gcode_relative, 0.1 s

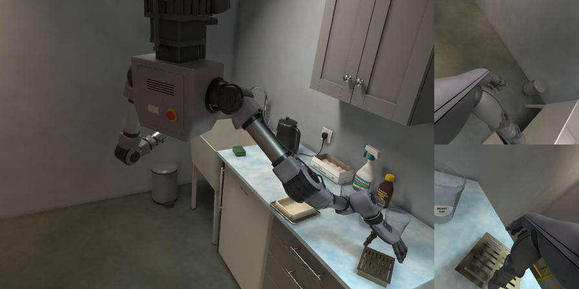R 284 -775 91, 5 -4 -100, 9 -99 4, 96, tips 15 -12 123, 26 106 124, 5 106 126, -16 106 122, -40 102 103. L 387 407 209, 81 10 -57, 47 -70 54, 96, tips 15 12 123, 26 -105 124, 5 -106 125, -16 -106 122, -40 -102 103. Base. Camera -825 -729 914, 75 50 -43, 57 -82 5

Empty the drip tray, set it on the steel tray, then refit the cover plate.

T1 G91 G1 X0.5 Y0.5 Z-3.1
